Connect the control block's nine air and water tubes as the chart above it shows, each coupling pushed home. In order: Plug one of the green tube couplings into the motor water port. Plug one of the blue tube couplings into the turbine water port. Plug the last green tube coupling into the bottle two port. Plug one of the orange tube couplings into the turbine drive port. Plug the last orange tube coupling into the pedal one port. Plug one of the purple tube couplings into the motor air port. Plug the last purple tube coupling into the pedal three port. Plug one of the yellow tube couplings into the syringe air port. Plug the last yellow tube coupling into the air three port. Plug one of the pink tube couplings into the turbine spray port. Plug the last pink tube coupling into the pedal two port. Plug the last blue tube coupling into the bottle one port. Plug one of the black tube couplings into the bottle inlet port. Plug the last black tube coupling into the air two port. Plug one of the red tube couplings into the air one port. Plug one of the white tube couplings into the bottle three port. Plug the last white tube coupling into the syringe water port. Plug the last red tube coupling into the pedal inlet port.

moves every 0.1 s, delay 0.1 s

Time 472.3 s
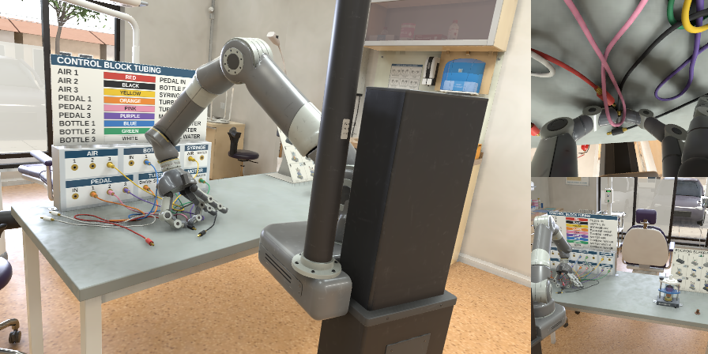C513 R448605520536591478569490571005t500485658i530624657m500513661r470624658e484484485

R501497499
R501488499500499500500
R500479500500497500500
R498475501499488500500
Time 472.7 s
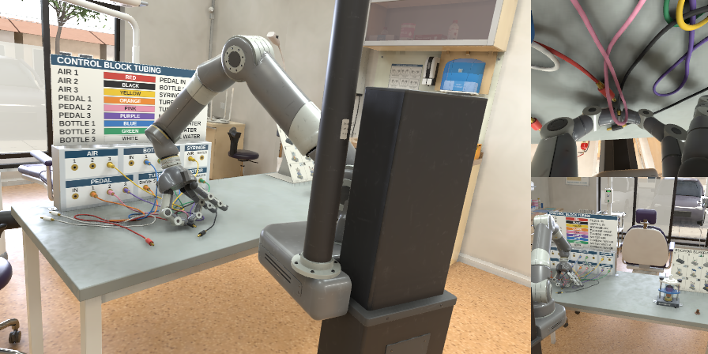C513 R449599520537591479566490575005t500484658i530624657m500512661r470624658e486481483

R496475503499478500500
R494479504498468500500
R493484504498461500500
R493486504498458500500
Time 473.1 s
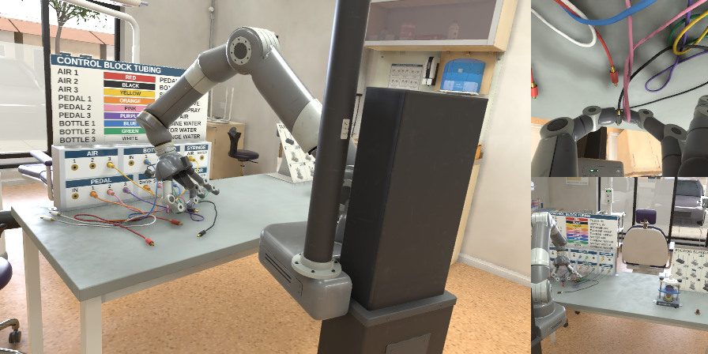C513 R446591522542591495528492596005t500484658i530625657m500512661r470624658e488477479

R493486504498457500500
R492486505498457500500
R492486505498457499500
R491486506498457499500
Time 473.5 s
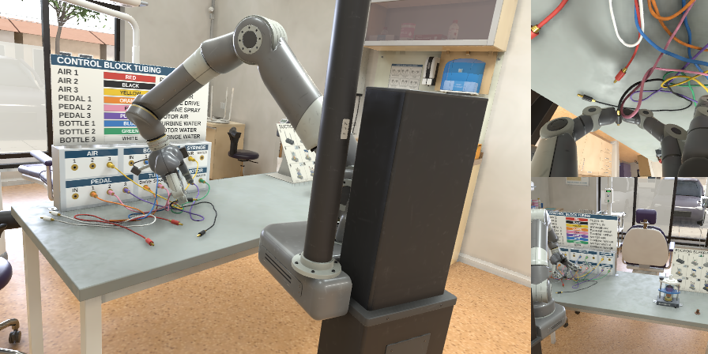C513 R443585525537591519461496592005t500484658i530625657m500512661r470624658e493471474

R489486508498457499500
R484487512499458499500
R479487515499458498500
R474488517499457498500
